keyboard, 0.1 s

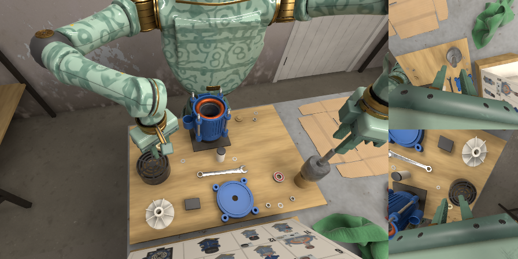R -104 503 293, 0 100 0, -75 0 -66, 27. L 335 414 259, -1 100 0, -29 0 -96, 32. Base. Camera 1483, -2 81 59, 100 2 0

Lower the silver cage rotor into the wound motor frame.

L> d1 f1
